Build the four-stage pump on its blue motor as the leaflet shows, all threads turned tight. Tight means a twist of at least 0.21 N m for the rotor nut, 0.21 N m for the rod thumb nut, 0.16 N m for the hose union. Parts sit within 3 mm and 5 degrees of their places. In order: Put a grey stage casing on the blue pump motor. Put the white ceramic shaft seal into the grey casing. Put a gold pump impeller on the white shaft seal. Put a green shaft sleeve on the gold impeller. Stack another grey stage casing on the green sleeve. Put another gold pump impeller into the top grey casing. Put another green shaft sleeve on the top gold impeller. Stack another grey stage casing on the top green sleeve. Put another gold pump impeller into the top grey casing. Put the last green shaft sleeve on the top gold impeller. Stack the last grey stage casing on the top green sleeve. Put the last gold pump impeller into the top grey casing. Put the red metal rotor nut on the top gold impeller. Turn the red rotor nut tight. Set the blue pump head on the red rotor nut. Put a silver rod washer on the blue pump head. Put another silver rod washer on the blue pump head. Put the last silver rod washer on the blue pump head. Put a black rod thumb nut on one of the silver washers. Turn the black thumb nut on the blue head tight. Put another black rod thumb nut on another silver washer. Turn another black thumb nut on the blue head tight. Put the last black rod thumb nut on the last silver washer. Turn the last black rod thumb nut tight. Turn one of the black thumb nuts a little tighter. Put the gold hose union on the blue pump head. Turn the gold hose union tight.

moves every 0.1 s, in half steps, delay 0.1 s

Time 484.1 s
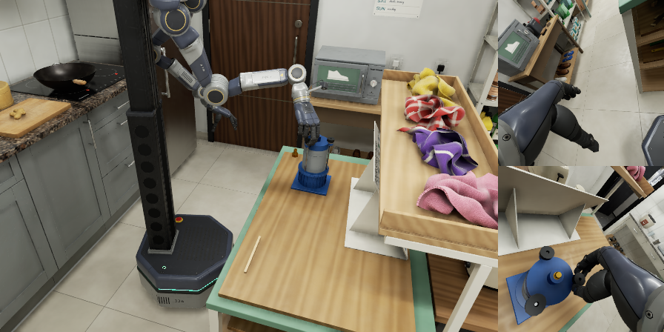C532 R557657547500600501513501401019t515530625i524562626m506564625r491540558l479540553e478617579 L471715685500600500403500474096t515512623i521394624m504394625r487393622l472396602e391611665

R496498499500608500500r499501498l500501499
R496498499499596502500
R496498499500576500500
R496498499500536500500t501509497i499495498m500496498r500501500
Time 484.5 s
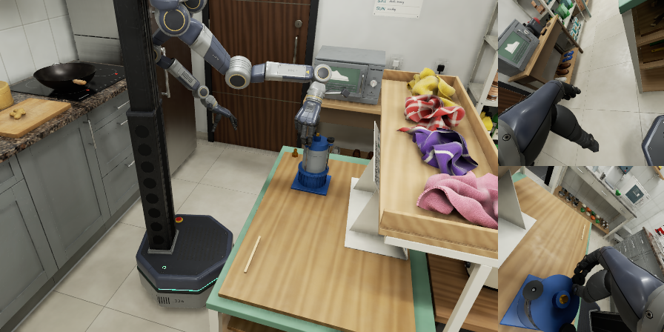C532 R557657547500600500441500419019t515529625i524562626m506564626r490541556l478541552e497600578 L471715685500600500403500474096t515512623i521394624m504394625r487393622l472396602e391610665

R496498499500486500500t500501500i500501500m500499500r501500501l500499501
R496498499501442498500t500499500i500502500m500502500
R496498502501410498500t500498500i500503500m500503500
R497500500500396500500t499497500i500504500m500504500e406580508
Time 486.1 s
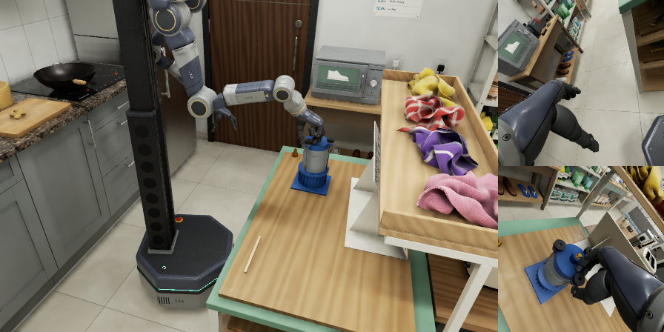C532 R557657547500600500593500536028t515525625i524568625m506568626r490540566l478540558e464626555 L471715684500600500403500474096t515512623i521394624m504394625r487393622l472396602e391611665

R498498499500474500500l501499501
R497498500
hold
hold
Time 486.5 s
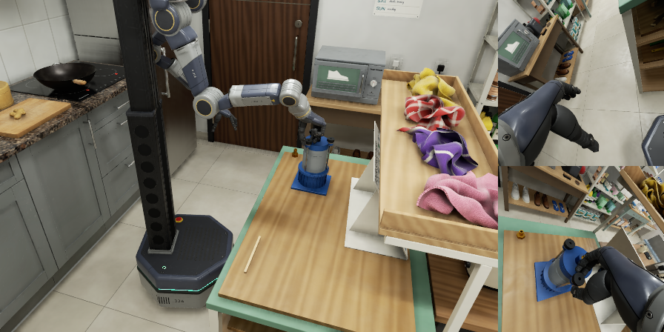C532 R557657547500600500585500552028t515525625i524568625m506568626r490540566l479539560e466625554 L471715685500600500403500474096t515512623i521394624m504394625r487393622l472396602e391610665

hold
Rt500505500i500497501m500495500
Rt500506500i500496501m500494500
R497498500500506500500t500506500i500495500m500494500
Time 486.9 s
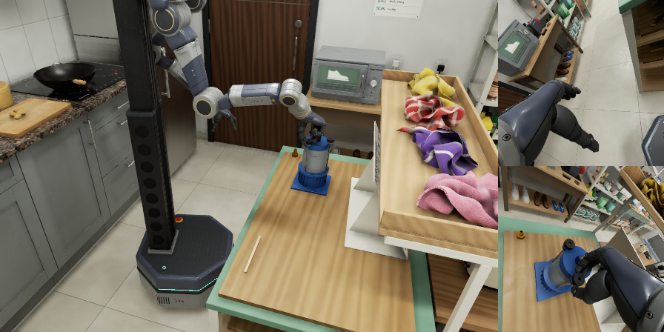C532 R557657547500600500585500552023t515527625i524566626m506565626r490540566l479539560e466625554 L471715684500600500403500474096t515512623i521394624m504394625r487393622l472396602e391611665

R497498500500526500500t500501499i500493499m500499499
R499500502500550500500t500503499i499497499m500498499
R497500500500574500500t501510498i499496499m500494498r500500499l500500499
R497498500500594500500t503516496i499495498m500492497r500500497l500500497
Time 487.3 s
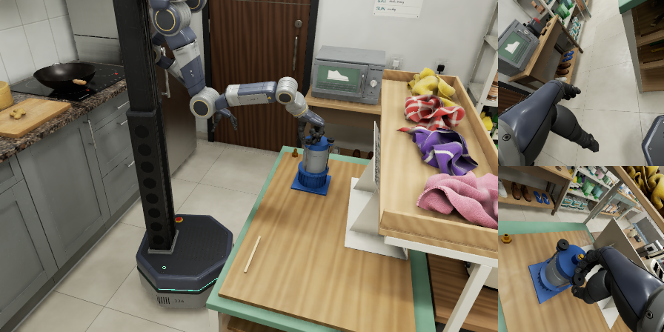C532 R557657547500600500596500527022t514527625i524563625m506564626r490540566l479539560e463626556 L471715685500600500403500474096t515512623i521394624m504394625r487393622l472396602e391610665

R497498500500604500500t503516496m500492497l501500497e480506550
R498498499500606500500t503516495i499493498m500491496r500500497e501498565
R499498502500606500500t502518495i498492498m499490496r500500497l501501497
R499498502500606500500t502519494m499489496r500500497
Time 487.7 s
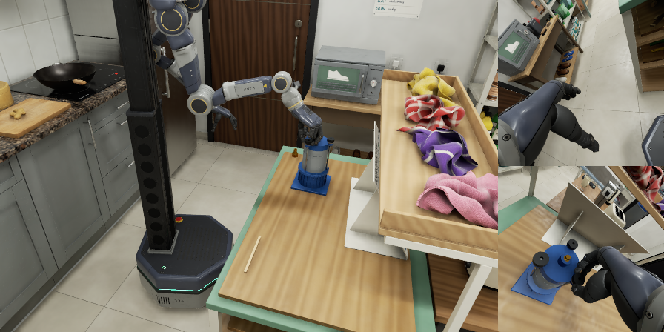C532 R557657547500600501588501452019t515529625i525563625m507564626r490540563l479539557e458628566 L471715685500600500403500474096t515512623i521394624m504394625r487393622l472396602e391611665

R498498499500606500500r500500497l500500498
R498498499499608502500r500500497l500500498e573462546
R498498499499610502500l500500498
R497498500500608500500
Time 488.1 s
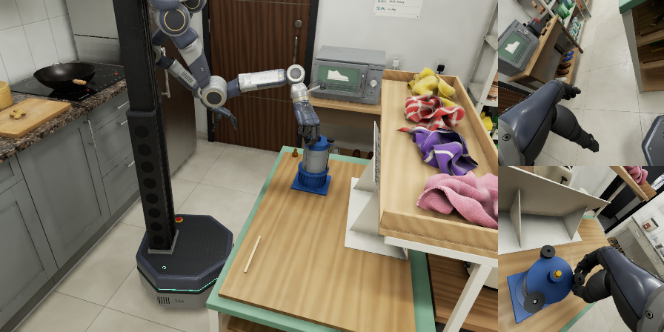C532 R557657547500600500516500401019t515529625i524563625m506564626r491540559l479540553e474620577 L471715685500600500403500474096t515512623i521394624m504394625r487393622l472396602e391611665

R498498499500608500500r500501498l500501498
R497498497502608501500
R496498499500592500500
R497498500500568500500t501516495i499493498m500491496r499501499l500501500
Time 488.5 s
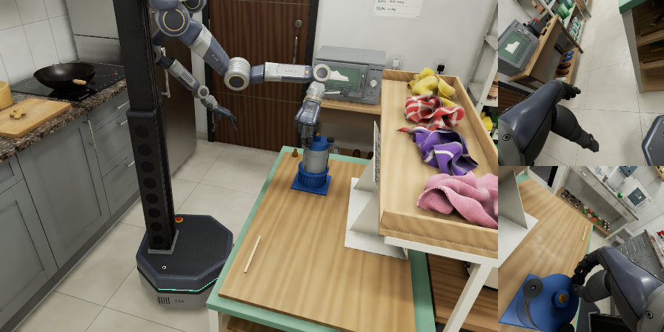C532 R557657547500600500449500414019t515529625i524563626m506564626r491540557l479541551e490607579 L471715685500600500403500474096t515512623i521394624m504394625r487393622l472396602e391611665

R496498499500520500500t500507498i499497499m500496498r500501500
R496498499500470500500t500499500i500501500m500501500r500500501l500499500
R497498500501430498500t500498500i500502500m500502500l500499500
R497500500501406498500t500498500i500503500m500503500r500499500
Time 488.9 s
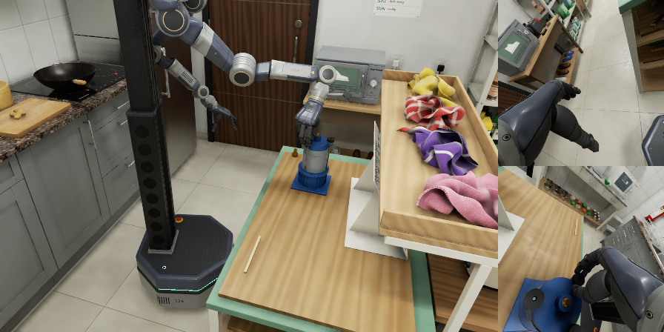C532 R557657547500600500447500415022t515527625i524564626m506565626r491541557l478541551e495602578 L471715685500600500403500474096t515512623i521394624m504394625r487393622l472396602e391610665

R497500500500394500500t499497500i500504500m500504500
R498498499500392500500
R498498499500392500500
R498500499498392499500t500500499r500500502l500500502
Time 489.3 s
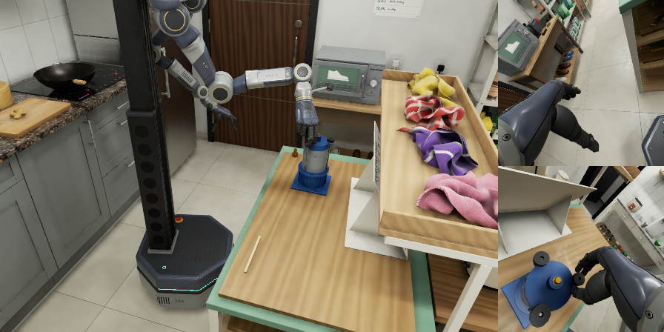C532 R557657547500600501524501403029t515524625i524568626m506569626r491540557l478540551e475619577 L471715685500600500403500474096t515512623i521394624m504394625r487393622l472396602e391610665

R498500499498394499500t500501500r500501505l501499505
R497498497500396500500r500500505l501499504
R498498499500396500500e465514461
R498498499501394498500r499500502l500500502e483508448
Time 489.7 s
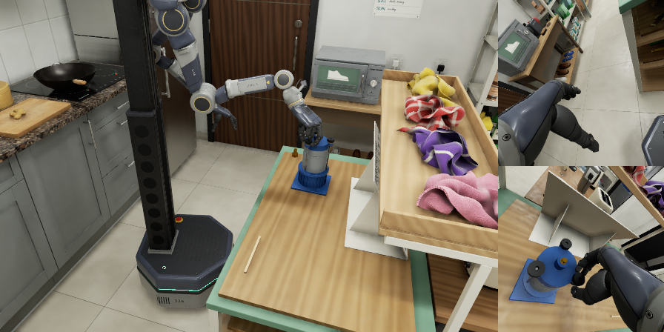C532 R557657547499600500586500450029t515525625i524569626m506569626r491540562l479539556e460627569 L471715685500600500403500474096t515512623i521394624m504394625r487393622l472396602e391611665

R498500499501394498500r499500502e501502439
R498500496500396500500t500502500i500498500m500498500r500500504l500500504
R498498496500408500500t500506500i500494500m500494500r500500503e537486458
R500498497503428500500i500494500
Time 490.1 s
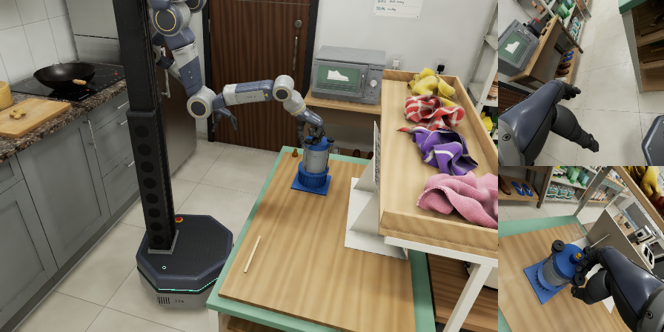C532 R557657547500600499594500533025t515527625i524566626m506567626r490540566l479539559e462627556 L471715684500600500403500474096t515512623i521394624m504394625r487393622l472396602e391611665

R498498496503470500500t500501499i500494499m500493499
R498498499500520500500t500504499i500498499m500498499
R497500500500562500500t500511497i499495498m500496498r500500499l500500499
R497498500500588500500t501518495i498493498m500494497r500500497l501500497e464514538
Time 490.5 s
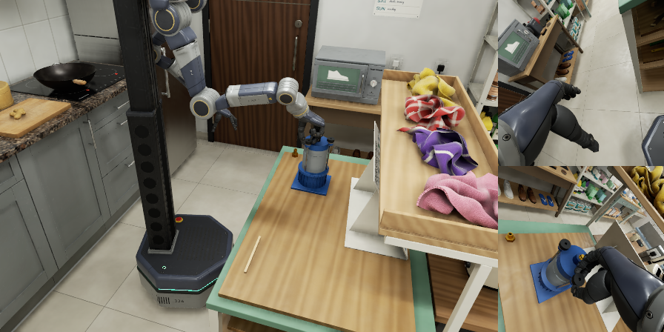C532 R557657547500600500597500526021t514527625i524563625m506563626r490540566l478539560e461627556 L471715684500600500403500474096t515512623i521394624m504394625r487393622l472396602e391610665

R497498500500598500500t503521494i498491498m500492497e478508552
R498498499500602500500m500491496r500500497l501501497e493500559
R500498500500604500500t504518495r500500497l501500498
R499500502500604500500i498490497r500500497l500500498
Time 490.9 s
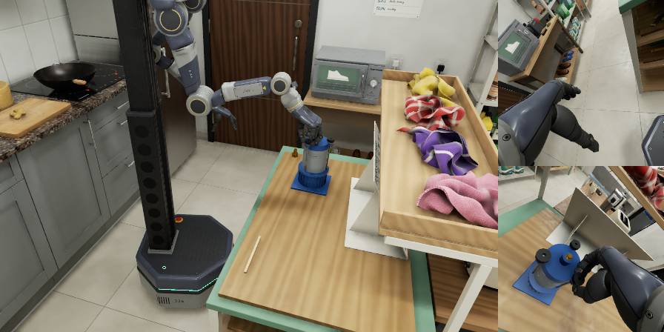C532 R557657547500600501588500452019t514529624i524563626m506563625r490540562l479540556e459628567 L471715685500600500403500474096t515512623i521394624m504394625r487393622l472396602e391610665

R500498500499606502500r500500497l500500498e550480540
R500498500499608502500
R499498502499608502500r500501497l500501498
R500498500499608502500
